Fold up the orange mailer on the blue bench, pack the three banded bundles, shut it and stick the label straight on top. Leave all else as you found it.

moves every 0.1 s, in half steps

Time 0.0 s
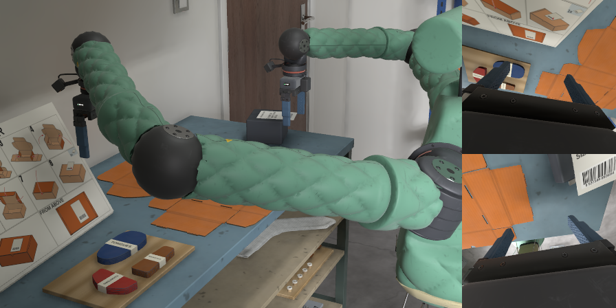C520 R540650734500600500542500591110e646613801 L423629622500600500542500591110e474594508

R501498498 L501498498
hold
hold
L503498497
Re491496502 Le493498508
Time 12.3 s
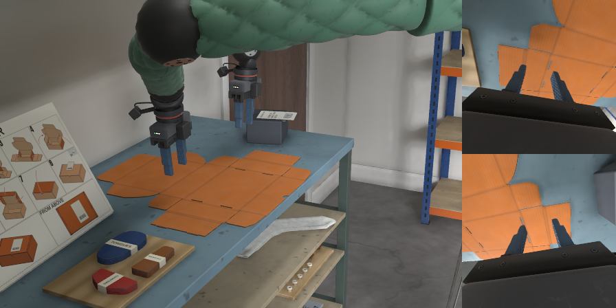C520 R504650724495599491547510588052e627557753 L462651643505599509546489588051e478543523

R476552503 L474552505
R465574504e442554451 L463572505e497542551
R467590498500502500500e440562444 L469588507e497548558
R478586497e451560448 L481586509501502502500e498550554
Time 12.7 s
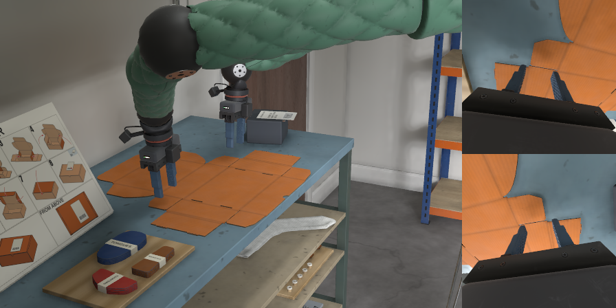C520 R497668724496599491547510587052e619566746 L455668645506599509546489588051e478550530

R491568495e465552458 L496566507e501544546
R499542496 L503542503
R503516497 L508516502
hold
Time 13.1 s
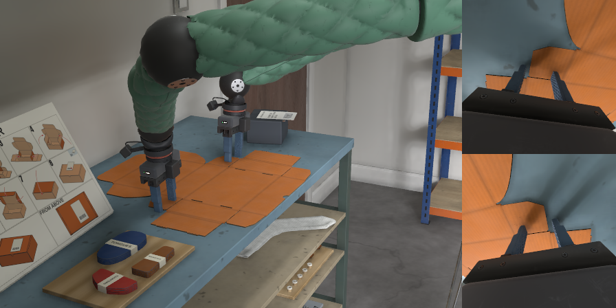C520 R496675724495599491547510588052e617571742 L454675646504599509547490587051e478555534

hold
hold
R500502492 L506502506
R496502486 L509500511
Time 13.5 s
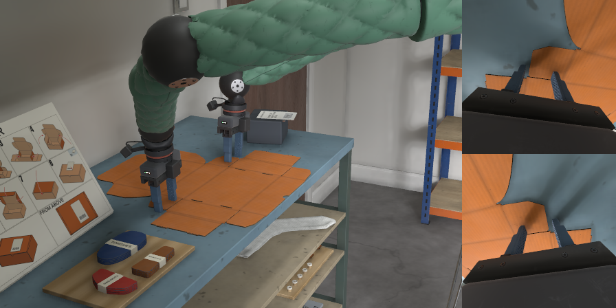C520 R496675723495600492547509588052e616572742 L454675646504600509547490588051e478555534

R495500484498500499497 L510500514501500498497
R496500486 L509500511
L508498509
R498498491 L505496506
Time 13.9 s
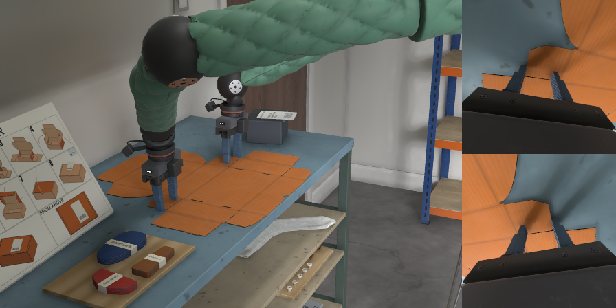C520 R495676722496600492548509587051e615572741 L455675647505600508547491588050e478555536

R491492476 L498492491
R481488459 L489488474
R476480447 L484480462
R477474445e464504468 L486472464
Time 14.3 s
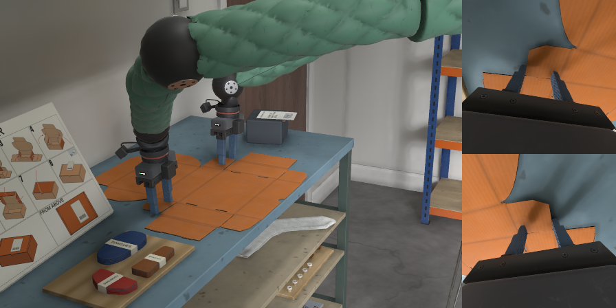C520 R492674716496600492548509588051e612572739 L452675642505600508547491588050e478554531

R485466460e472496477 L496464484
R491462474e478496483 L507462504
R493460481e481496486 L514460521e497492522
R491462476e480498483 L517458526502500499500e497492524
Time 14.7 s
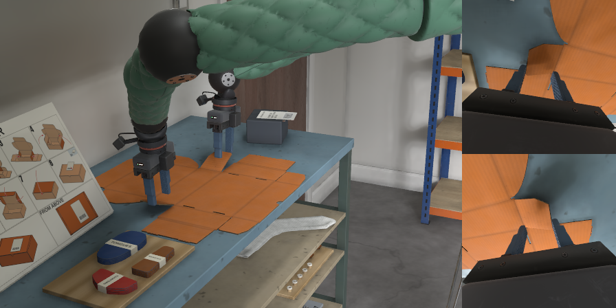C520 R489667711496600492548509588051e610568739 L452667640504600508547491588051e478551528

R487460469493500504500e480500483 L519456533507500498500e497496522
R481462459490500505495 L522462536510500495495
R479468454487498509500 L525466541512500493500
R478476449485498508491 L526474545515500492490
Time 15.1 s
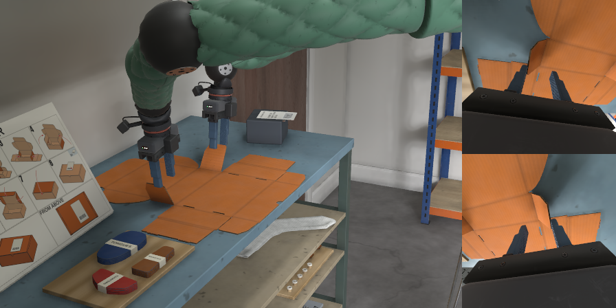C520 R486658704493599487547515587041e608565738 L455658647507599513546485587041e478548528

R476490449483500507500 L529488549516500490500
R473502446483500509492 L532500554516500490492
R476518449484500510500e480538469 L530516553515500492500e498530535
R479530454485500508493 L529530549515500492493e500536540
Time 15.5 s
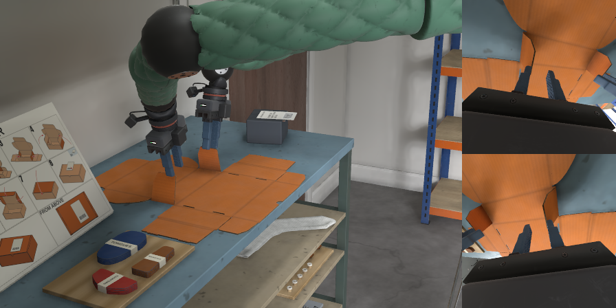C520 R480658694487597477546526585024e606569735 L461657657512597523545474585024e478551531

R481548461486500506500 L524548539515502492500e503542530
R487554469486500506500 L520554531512500493500
R493546475 L516546522509500497500
R498542480 L516540515
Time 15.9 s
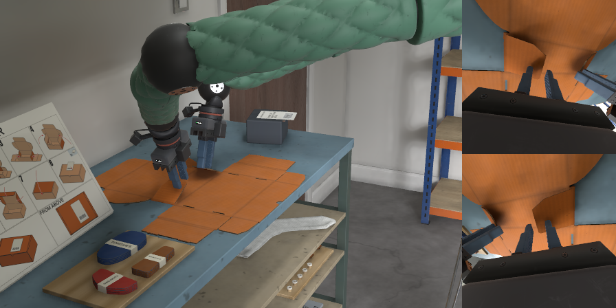C520 R476669688485594470545534583026e605578731 L463669664516594530544466583025e478558535

R502532486 L513532506
R504520493499500502500 L507520504
R504510501 L504510501
R504508501500500500503 L504506501500500500503
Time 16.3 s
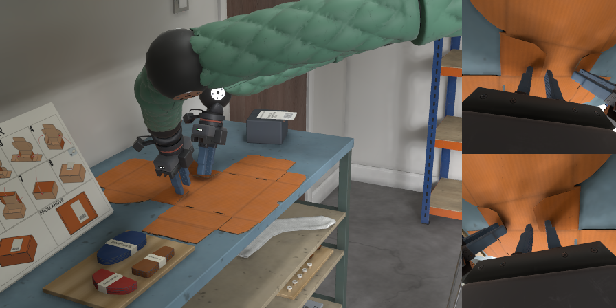C520 R476672687484594470544534583025e604581728 L464672664516594531545466583025e479561537

R510494503502500499500 L504492493496500501500
R523476507506500495510e494482505 L508474481493500502510
R556460509511500493500e514462529 L527458454490500505500e496468480
R587448503515500492513e532452547 L547450427485500508513e498458460
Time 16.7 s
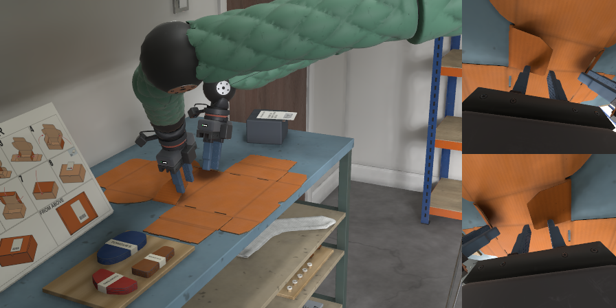C520 R481669688486596474545529584035e607576733 L466669660514595526545470584035e479557534

R608458522517500491500e546458554 L543458398483500509500e502462444
R611476548516500490512e551470551 L523476382483500509511e508476438
R606492572515500492500e556478548 L499492374483500507500e510484432
R596500583513500491507e558484543 L483500376486500506508e515490431
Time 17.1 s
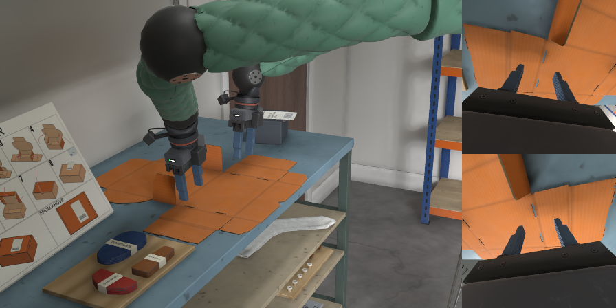C520 R506663698492599487547515587067e620566747 L471663634507599514547484587067e480549517

R585504593509500492500e559490539 L470506378490500505500e519492431
R575510596506500495503e559496534 L463510386493500502503e520496435
R564530584e547512523 L466530404496500501500e515508457
R545546558 L478546435498500501500e506516487
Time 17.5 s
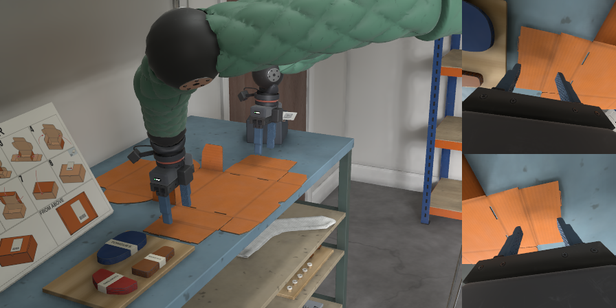C520 R519668716495599490547511587070e634564755 L464668612506599510547489588070e484547501

R525554528501500498500 L490552465
R508544509 L498544491
R501524498 L503524503
hold
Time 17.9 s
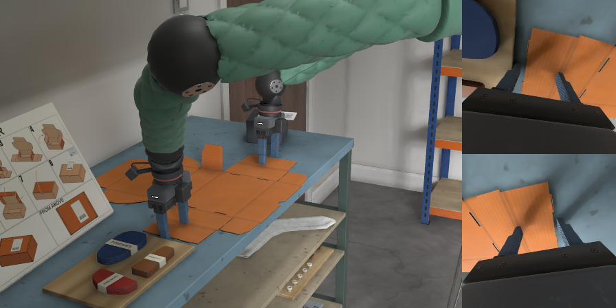C520 R521675718496599491547510588070e636568755 L463675610505599509547490588070e485550501

hold
hold
R505502491 L511502505
R507502485 L518502510
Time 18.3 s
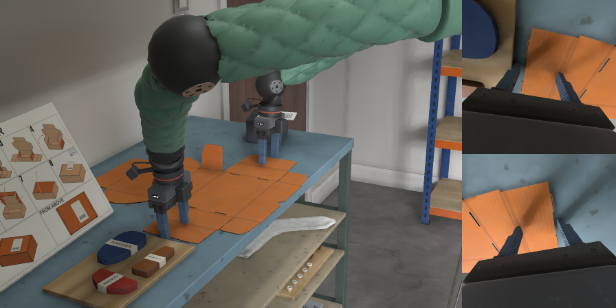C520 R521675718495600492547509588070e636568755 L463675610504600509547490588071e484550502

R505502483 L521502513
R503500484 L517502512
R503500484 L514500510
R502498488 L512498508
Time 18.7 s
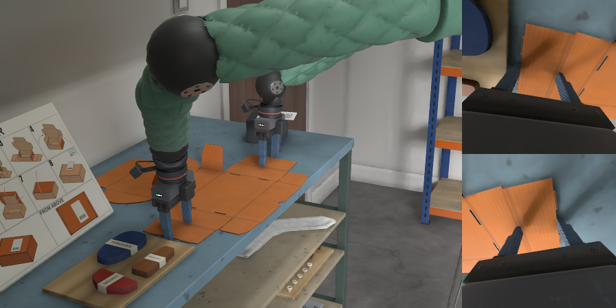C520 R521675716496600492547509588071e635568754 L464675611504600508547491588072e484550503

R501494490 L510494507
R501488490 L510488507
R501480490 L510480507
R499474489 L510474509
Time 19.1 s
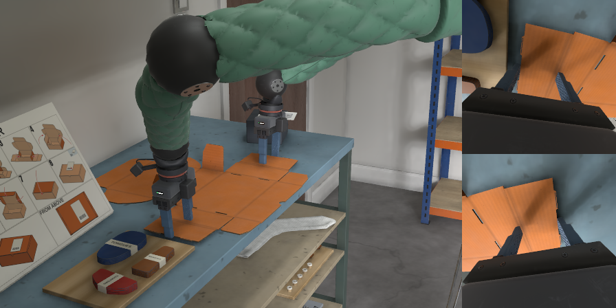C520 R521674716496600492547509588072e636568755 L465674612504600508547491588072e484550502

R496470486e485494493 L509470511
R495468484e481494492 L510466514
R492464479e481494492 L513462521
R489462474e481496492 L515460526
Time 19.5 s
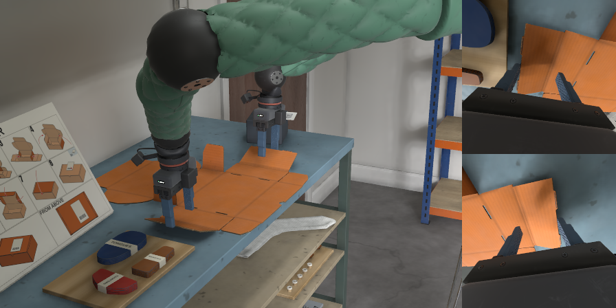C520 R521667715496600492548509588072e635564756 L466667613504600508547491588072e484547501

R485460468493500504500e481498492 L520460531505500497500
R482464463489500507494 L522464536510502495494
R479470458487500509500 L525468541515502492500
R479476454484498510488 L526474545517500491488e494504519
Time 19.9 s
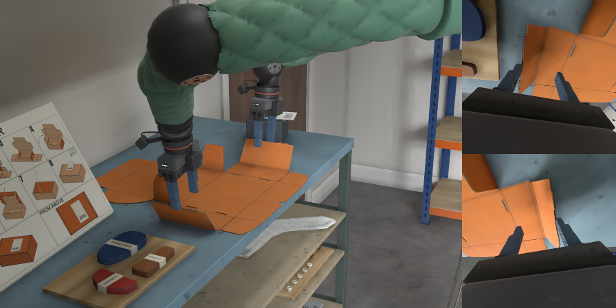C520 R517659709493599488548514587061e634562756 L469659619507599513547486587061e484546501

R476488449483498509500 L529486550517500491500e493508523
R478498456483500507500 L526496545515500492500e493510523
R495500488491500503500 L507500511
R517500526500500500500 L488500471500500500500
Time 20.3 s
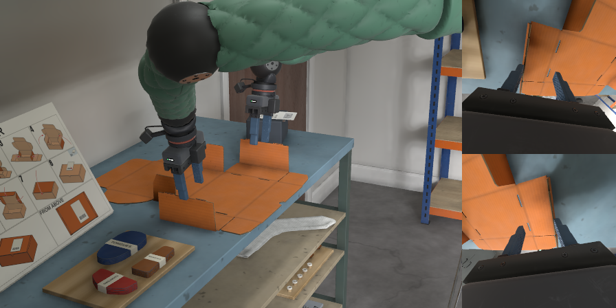C520 R515657704491598482547520586060e633563755 L472657624510598519546479586060e484545503

R534500554507500498500 L474500442494500505500
R546496556509500497494e527490514 L479496433492502506494
R565492520509500497500e526480516 L521492437490500505500
R580490470507498496492 L571490453492500506491
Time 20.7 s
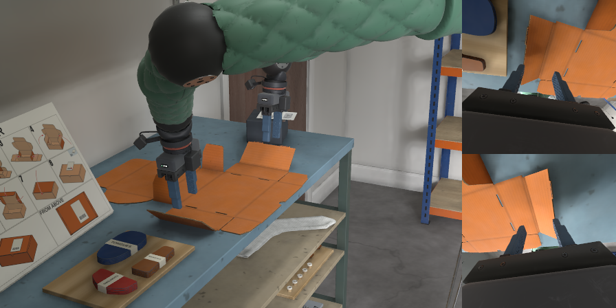C520 R523657712493599487547514587054e640559759 L469657612507599513547485587057e487544494

R577496433505500497500 L599494476494500505500e502500492
R565502417503500497500 L605502492e496506513
R549522423 L593520505498500501500
R537540432501500498500 L579540507
